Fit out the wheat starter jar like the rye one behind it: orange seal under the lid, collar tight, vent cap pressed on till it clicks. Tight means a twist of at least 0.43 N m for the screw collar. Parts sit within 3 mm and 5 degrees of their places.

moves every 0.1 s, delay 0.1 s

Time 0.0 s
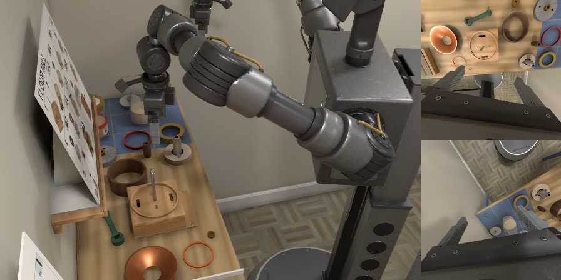C539 R499679606500600500494500400110e560592617 L471680479500600500506500600110e507608429

hold
B501500505
B505500516
B510500533
R497500497 L498501497 B515501548
B518501560
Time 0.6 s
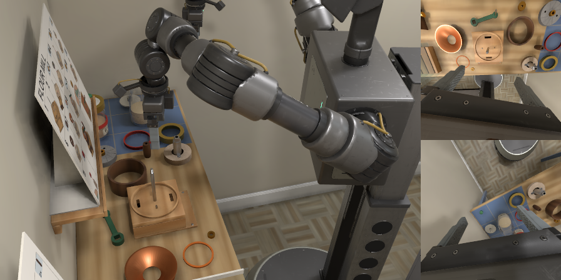C539 R489679599500600500501500400110e552592614 L470680471500600500499500600110e508608425

B521501567
B522501571
R501499500 L502499500 B521501571
B520501566
B518501558
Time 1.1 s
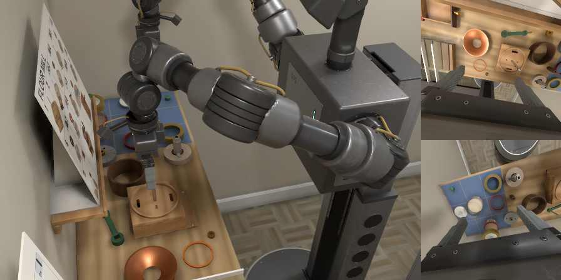C539 R455679564500600500525500403110e514592596 L469680435500600500475500597110e517608402

B514501545
R501500501 B509501530
L501499503 B504500514
R503499505
hold
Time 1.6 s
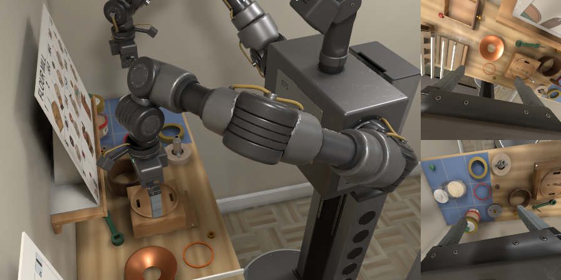C539 R442679545500600500537500407110e493592581 L471681418500600500463500593110e525608389

R501500502
L499500499
hold
hold
hold
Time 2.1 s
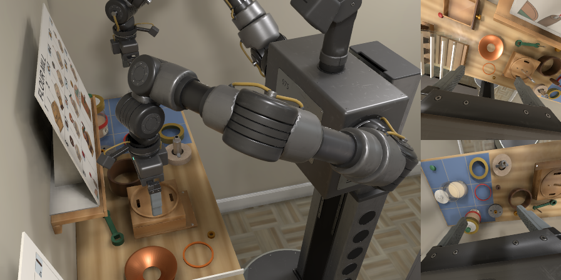C539 R443679546500600500537500407110e494592582 L471680419500600500463500593110e525608390

hold
hold
hold
R500506500
R500513502500501500500e492511508
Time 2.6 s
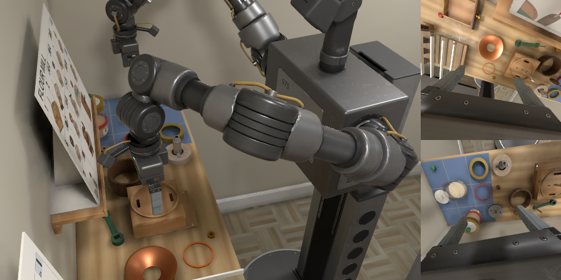C539 R443679546500600500537500407110e494592582 L471680419500600500463500593110e525608390

R499526505500502500500e485524515
R497537508500503500500e481532518
R497547509500504500500e480534516
R496551509500504500500
R498553509500504500500
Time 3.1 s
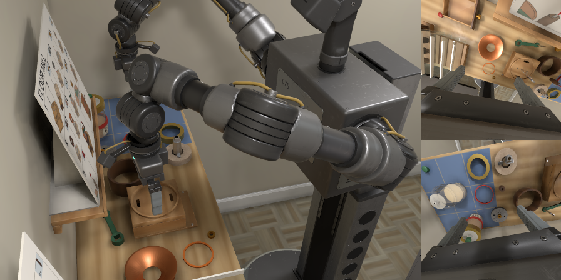C539 R442697549500600500532500405110e486604588 L471680420500600500463500593110e525608389

R498552509500504501500
R498552509500504501500
R497553510500504500500
R497553510499505500500e485528499
R497553509499504501500e486529499
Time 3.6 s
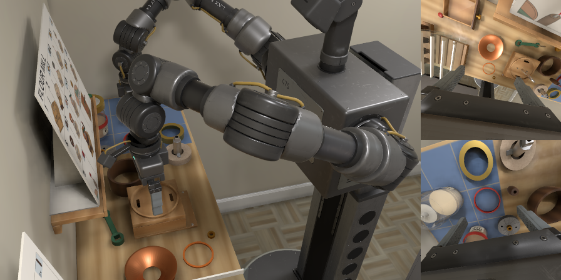C539 R440725554501600500525500403110e477619590 L471680419500600500463500593110e525608389

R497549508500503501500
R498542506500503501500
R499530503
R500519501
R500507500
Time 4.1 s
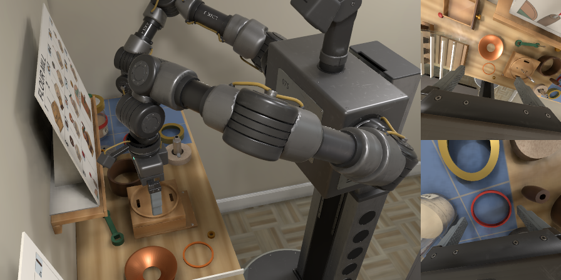C539 R439747557500600500520500402110e471633589 L471680419500600500463500593110e525608389

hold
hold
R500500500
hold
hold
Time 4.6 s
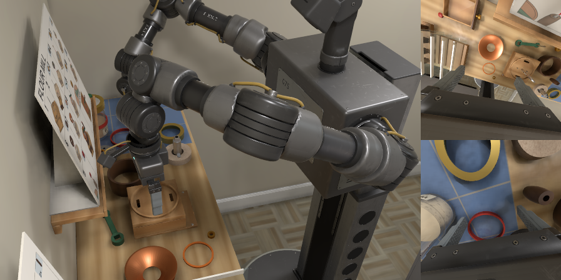C539 R439748557500600500520500402110e470634589 L471680419500600500463500593110e525608390

R497500501
R493500502
R485501504
R477502506
R476506506
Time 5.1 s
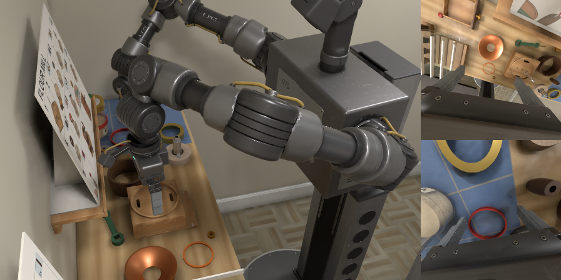C539 R434748559500600500520500402110e469635588 L471680419500600500463500593110e525608390

R480510505
R488511503500500500500e493505488
R495511501e493499484
R499508500e496497489
R501503500e498499495
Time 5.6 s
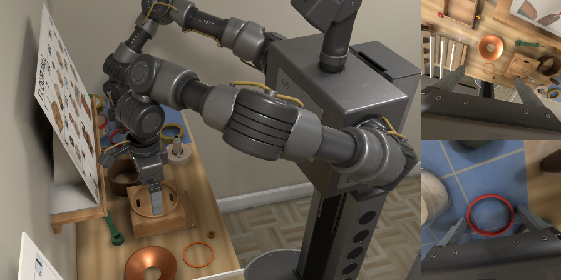C539 R427754560500600500520500402110e466637581 L471680419500600500463500593110e525608389

hold
R500499500500500500484
hold
hold
hold
R501500500
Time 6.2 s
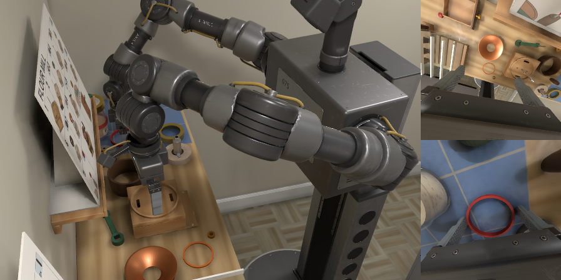C539 R427754560500600500520500402110e465637580 L471680419500600500463500593110e525608389

hold
hold
hold
hold
R500500500500500500492
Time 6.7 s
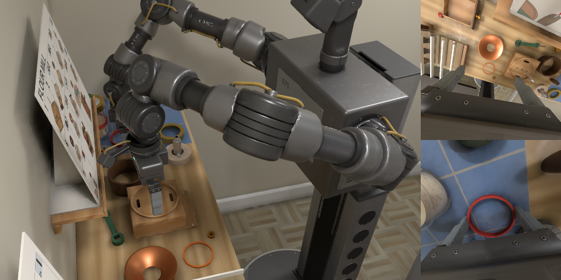C539 R427754561500600500520500402099e465637580 L471680419500600500463500593110e525608389

hold
hold
R500495500500500500504
R500488500
R500476500
R500465500
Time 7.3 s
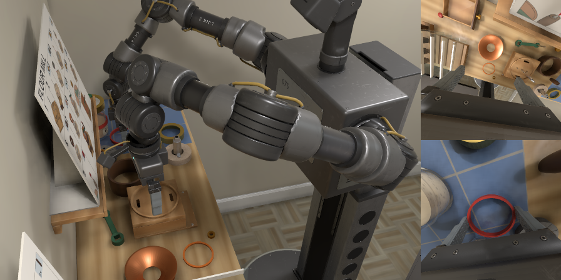C539 R427751561500600500520500402099e466635580 L471680419500600500463500593110e525608389

R501456502
R503451504
R504450507
R505452511
R509459521
